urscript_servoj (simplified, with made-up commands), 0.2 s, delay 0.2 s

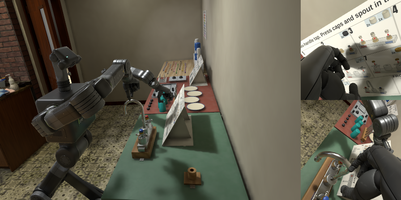R joints 118 22 -85 102 120 -61 -5, 340 76 356, 1 1 -100, 3 100 1, 19, tips 15 23 124, 15 70 125, 6 43 74, -10 40 66, -22 39 59. L joints 111 65 -105 112 -117 75 -108, 500 335 202, 0 0 -100, -93 -37 0, 18, tips 17 -24 107, 17 -70 107, 6 -43 74, -10 -40 66, -21 -39 60. Torso joints 298. Base. Camera 664 -969 747, -19 91 -36, 98 16 -11
right: servoj([2.0584, 0.3818, -1.4762, 1.7879, 2.0921, -1.0703, -0.0920])
right: rq_move(205)
right: set_thumb([0.015, 0.023, 0.124])
right: set_index([0.015, 0.070, 0.125])
right: set_middle([0.006, 0.043, 0.074])
right: set_ring([-0.010, 0.040, 0.066])
right: set_little([-0.022, 0.039, 0.059])
left: servoj([1.9303, 1.1354, -1.8344, 1.9522, -2.0493, 1.3158, -1.8802])
left: rq_move(208)
left: set_thumb([0.017, -0.024, 0.107])
left: set_index([0.017, -0.070, 0.107])
left: set_middle([0.006, -0.043, 0.074])
left: set_ring([-0.010, -0.040, 0.066])
left: set_little([-0.021, -0.039, 0.060])
set_torso([0.298])
set_base([0.000, 0.000, 0.0000])

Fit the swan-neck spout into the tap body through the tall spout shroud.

right: servoj([2.0483, 0.4578, -1.4709, 1.8341, 2.1087, -1.0966, -0.1207])
right: rq_move(206)
right: set_middle([0.006, 0.043, 0.075])
right: set_little([-0.021, 0.039, 0.059])
left: servoj([1.9301, 1.1387, -1.8346, 1.9506, -2.0490, 1.3134, -1.8840])
left: rq_move(207)
left: set_middle([0.006, -0.044, 0.074])
set_base([0.000, 0.000, 0.0002])
